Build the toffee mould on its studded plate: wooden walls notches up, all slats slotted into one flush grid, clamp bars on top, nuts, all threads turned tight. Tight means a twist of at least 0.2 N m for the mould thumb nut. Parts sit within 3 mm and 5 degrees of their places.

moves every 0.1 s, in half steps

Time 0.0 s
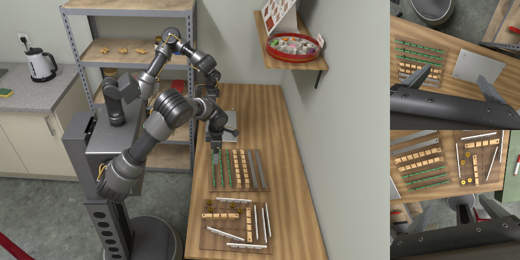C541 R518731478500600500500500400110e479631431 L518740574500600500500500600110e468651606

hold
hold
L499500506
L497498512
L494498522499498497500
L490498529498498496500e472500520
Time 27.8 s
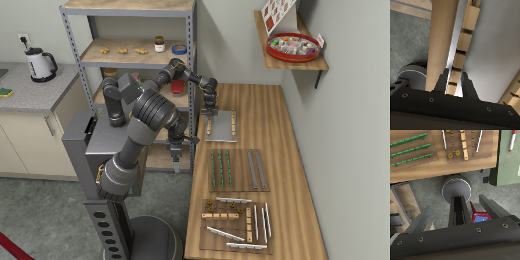C541 R476731467500600500500500400110e466621416 L520805622500600500600500491029e467705625

L499458497
L499438495
L498428485500502500500
L497432459500504500500
L493448430500508500500
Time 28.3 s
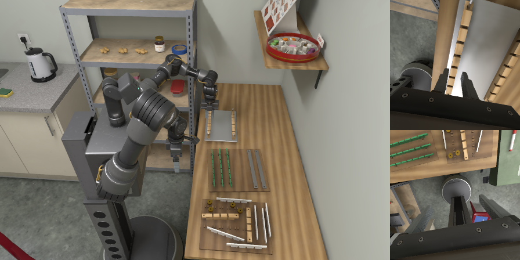C541 R476731467500600500500500400110e466621416 L520789616500600500599500489029e464699627

L490472411500512500500
L491488406499514502500e522484487
L491498413499512502500
L494500429499510502500
L495500446
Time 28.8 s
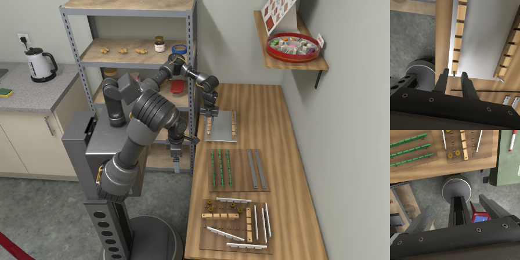C541 R476731467500600500500500400110e465621416 L518787595500600500598500479029e469696624

L496500460
L496500475
L498500485
hold
hold
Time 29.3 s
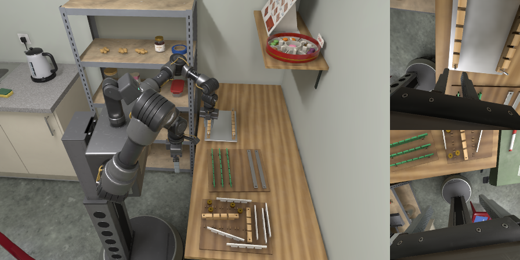C541 R476731467500600500500500400110e465621416 L517787590500600500598500479029e471696623

L500500500
hold
B500500499
B500500490
B500500474
L502500497 B500500456
R501500494 B500500443
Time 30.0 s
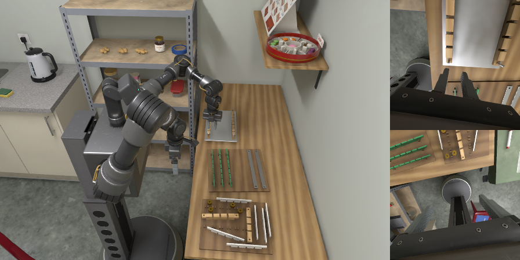C541 R475731464500600500495500400110e461621412 L522787586500600499597500475029e480696618

L503498495 B500500433
L502498497500502500500 B500500428
B500500428
B500500434
B500500443
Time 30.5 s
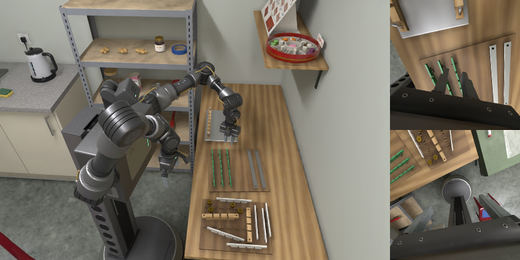C541 R469731445500600500469500405110e444621400 L547787550500600500586500450029e513696595

B500500457
L498500503 B500500472
hold
L497500505
hold
